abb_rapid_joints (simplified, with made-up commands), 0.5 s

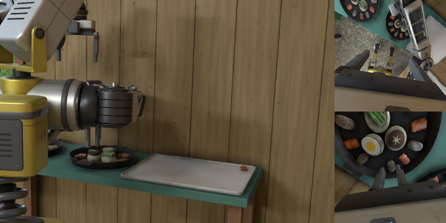R joints 83 3 -77 46 -103 93 -2, 577 -41 47, 1 1 -100, -68 73 0, 29. L joints 132 0 -92 57 128 -110 64, 402 -30 372, 0 0 -100, 0 -100 0, 110. Torso joints 337. Base. Camera -944 -415 422, 99 6 -16, 7 -100 3
T_ROB_R: MoveAbsJ [83.3,3.1,-77.4,45.7,-103.3,93.3,-1.6], v10, fine, tool0;
T_ROB_R: g_MoveTo 29.1;
T_ROB_L: MoveAbsJ [132.3,-0.2,-91.8,57.3,128.2,-110.0,63.9], v10, fine, tool0;
T_ROB_L: g_MoveTo 110.0;
Set_torso [337.0];
Set_base [0.0,0.0,0.0];

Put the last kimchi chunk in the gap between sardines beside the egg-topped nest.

T_ROB_R: MoveAbsJ [82.3,25.4,-74.1,70.7,-101.5,95.0,8.3], v300, fine, tool0;
T_ROB_R: g_MoveTo 35.1;
Set_base [-0.1,0.0,0.0];
